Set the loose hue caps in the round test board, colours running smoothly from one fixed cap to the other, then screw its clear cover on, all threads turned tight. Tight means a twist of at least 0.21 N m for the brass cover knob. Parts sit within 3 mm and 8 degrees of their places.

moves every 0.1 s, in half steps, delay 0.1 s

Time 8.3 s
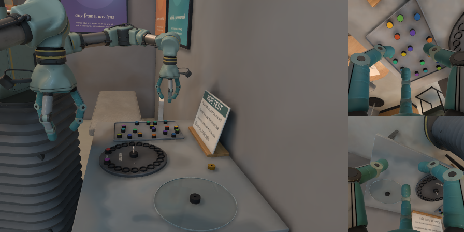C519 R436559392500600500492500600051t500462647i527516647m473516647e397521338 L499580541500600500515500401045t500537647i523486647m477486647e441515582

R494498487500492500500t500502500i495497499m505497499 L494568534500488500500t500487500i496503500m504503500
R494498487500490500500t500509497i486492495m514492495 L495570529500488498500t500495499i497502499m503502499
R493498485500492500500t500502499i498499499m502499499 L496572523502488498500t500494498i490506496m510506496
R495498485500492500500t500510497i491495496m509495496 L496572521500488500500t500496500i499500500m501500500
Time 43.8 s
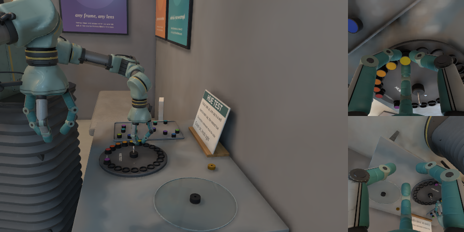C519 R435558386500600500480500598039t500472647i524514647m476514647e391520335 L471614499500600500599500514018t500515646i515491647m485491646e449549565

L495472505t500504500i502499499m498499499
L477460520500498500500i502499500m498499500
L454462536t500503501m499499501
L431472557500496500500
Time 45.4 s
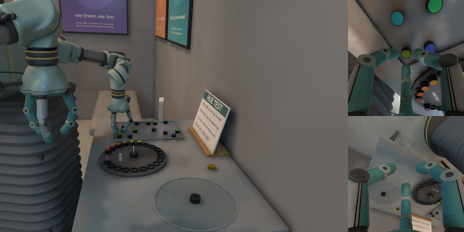C519 R435558386500600500480500598039t500472647i524514647m476514647e391520335 L446611519500600500598500521027t500522647i519489647m481489647e434548588

L498522500
L500528500
L500524500t500496500i496503500m504502500
L498516500t500495500i495503500m504503500
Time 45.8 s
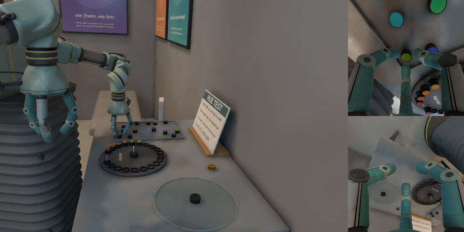C519 R435558386500600500480500598039t500472647i524514647m476514647e391520335 L446615519500600500598500521026t500521647i518489647m482489647e433550588

Lt500495500m504503500
L498502500t500499499i498501499m501501499
L498498500t500496498i494503497m506503497
L498484500t500492496i489506494m510506494
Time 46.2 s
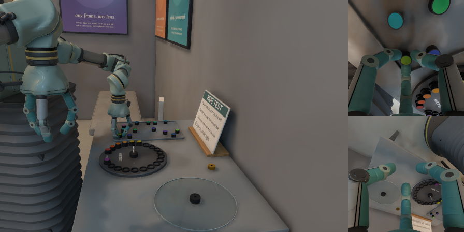C519 R435558386500600500480500598039t500472647i524514647m476514647e391520335 L446617519500600500598500521018t500517646i514492647m485491646e433551588

L502470498t500489496i486508493m514508493
L516454489500504498500t500490496
L535448478500510500500
L558452460500516500500i488507493
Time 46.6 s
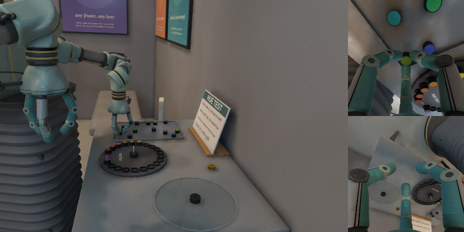C519 R435558387500600500480500598039t500472647i524514647m476514647e391520335 L449611517500600500598500519016t500516646i513493646m486492646e435547586

L576462446500518500500
L589476438500520500500
L592488435500522500500
L589496438500524498500
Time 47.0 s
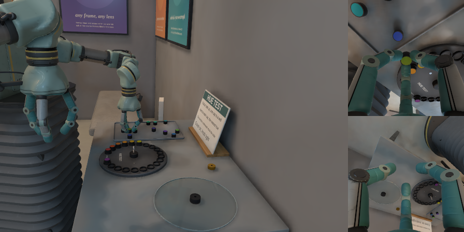C519 R435558386500600500480500598039t500472647i524514647m476514647e391520335 L463606507499600500600501508015t500516646i513493646m486492646e444544575

L581502441500522498500
L569510452500520498500
L554516462500516498500
L535518478
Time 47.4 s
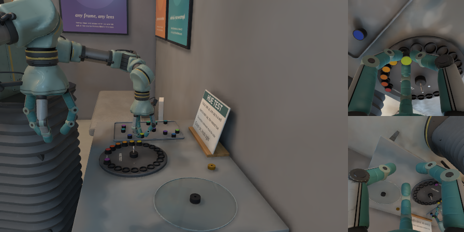C519 R435558386500600500480500598039t500472647i524514647m476514647e391520335 L475608498500600500600500495015t500516646i513493646m486492646e451543564

L518516489
L506510497
hold
hold
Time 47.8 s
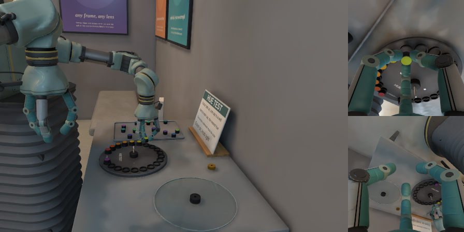C519 R435558386500600500480500598039t500472647i524514647m476514647e391520335 L478610497500600500600500493015t500516646i513493646m486492646e451544562

hold
L498508502
L498518502
L498522502
L500516502
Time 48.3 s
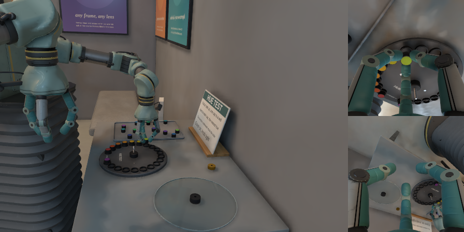C519 R435558386500600500480500598039t500472647i524514647m476514647e391520335 L478612497500600500600500494015t500516646i513493646m486492646e451546561

L498510502
Lt500490495m512508493
hold
hold
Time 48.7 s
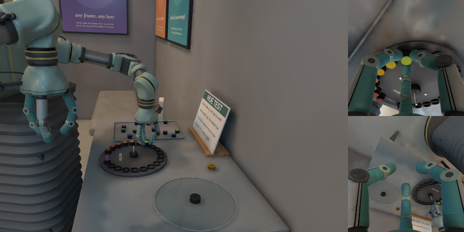C519 R435558386500600500480500598039t500472647i524514647m476514647e391520335 L478614497500600500600500494015t500516646i513493646m486492646e451546561

Lt500495498i494504497m506504497
Lt500500501i500501500m501500500
Lt500502500i501499500m499499500
Lt500503500i502499500m498499500
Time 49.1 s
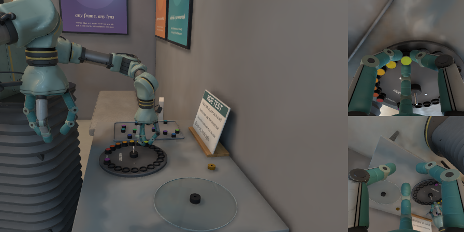C519 R435558386500600500480500598039t500472647i524514647m476514647e391520335 L478614497501600500600499494018t500517646i514492647m485491646e451546562

Lt500504500i503499500m497499500
hold
Lt500504501i502499500m498499500
Lm500500499
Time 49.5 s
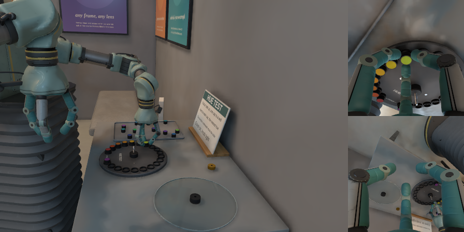C519 R435558386500600500480500598039t500472647i524514647m476514647e391520335 L478614497500600500600500494023t500519646i517491647m482490646e451547561

Lt500504501
hold
L500490502
L501476504t500503501
L511466514500494500500t500501501i501499500m499500501
L524462534500482500500m499499501
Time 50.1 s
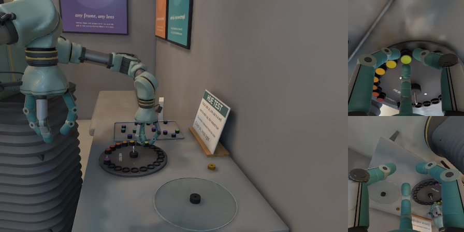C519 R435558386500600500480500598039t500472647i524514647m476514647e391520335 L478612497500600500600500494025t500523647i517490646m483490645e451545562

L542468558500470500500t500499500
L558478579498462500500i501499500m499499500
L569488592500458500500
L574494597500454500500m499500500
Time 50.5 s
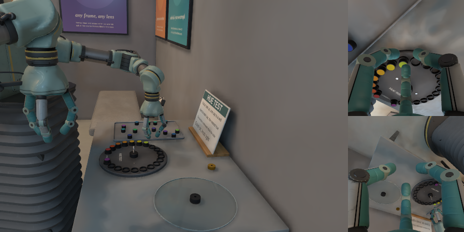C519 R435558386500600500480500598039t500472647i524514647m476514647e391520335 L486608507500600500599500511027t500522647i518489647m482489646e449542568

L574496597500454500500
L574498597500452500500
L571500595500452500500
L566500590500452498500
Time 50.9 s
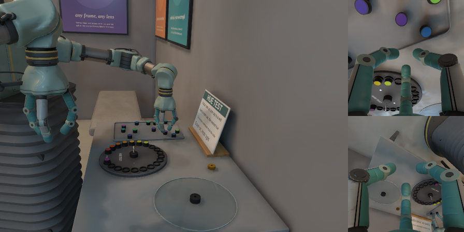C519 R435558386500600500480500598039t500472647i524514647m476514647e391520335 L499607523499600500593501538028t500522647i519489647m481489646e447541571

L558504579500452498500
L548512565502454498500
L532516547502456500500
L521516529502460500500
